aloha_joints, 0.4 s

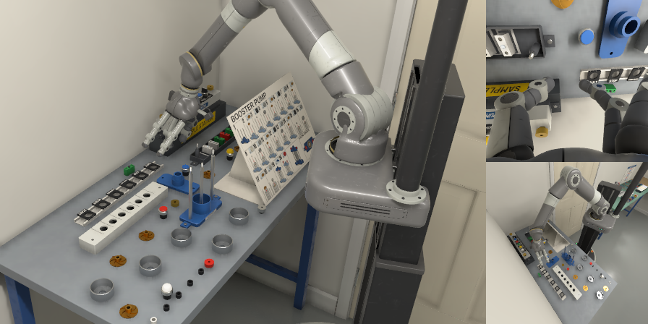R joints 39 48 10 95 -8 33 -109, 611 -299 951, 20 2 -98, 37 92 10, 43, tips 0 -35 176, 30 125 157, 0 32 178, -30 125 157. Torso joints 893. Base. Camera 139 1292 1903, 13 -84 -53, -98 -19 6
[0.685, 0.837, 0.176, 1.661, -0.142, 0.569, -1.902, 0.29, 0.000, -0.035, 0.176, 0.030, 0.125, 0.157, 0.000, 0.032, 0.178, -0.030, 0.125, 0.157, 0.893, 0.000, 0.000, 0.000]

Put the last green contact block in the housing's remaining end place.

[0.488, 0.909, 0.130, 1.586, -0.079, 0.448, -1.720, 0.29, 0.000, -0.034, 0.176, 0.030, 0.125, 0.157, 0.000, 0.032, 0.178, -0.030, 0.125, 0.157, 0.893, 0.000, 0.000, 0.000]
